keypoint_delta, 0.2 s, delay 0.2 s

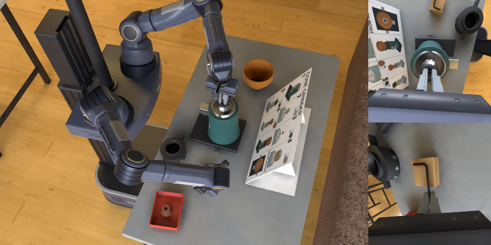R -85 1472 655, -41 87 28, 71 50 -50, 4. L 33 1260 905, 1 100 1, -92 1 40, 8. Base. Camera 1503, -8 84 54, 100 9 0

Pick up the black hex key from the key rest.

R500474500504501497497497502 L501502500520499508479500492 B500500500
